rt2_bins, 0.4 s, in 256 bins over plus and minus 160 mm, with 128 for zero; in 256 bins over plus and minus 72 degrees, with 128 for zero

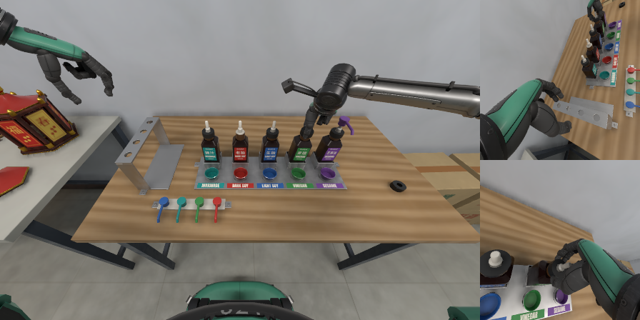R 572 -231 180, 0 1 -100, 91 -42 0, 33, tips 16 24 124, 25 71 125, 6 72 125, -10 42 56, -22 42 51. L 521 369 334, 0 0 -100, -68 73 0, 52, tips 15 -13 124, 24 -80 125, 6 -80 125, -10 -40 66, -22 -39 60. Base. Head 0 41. Camera 129 0 516, 68 0 -74, 0 -100 0

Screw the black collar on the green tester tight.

0 127 129 128 128 128 44 207 128 128 128 128 128 128 128 128 128 128 128 128 128 128 128 128 128 128 128 128 128 116 128 128 128 128 128 128 128 128 128 128 128 128 128 128 128 128 128 128 128 128
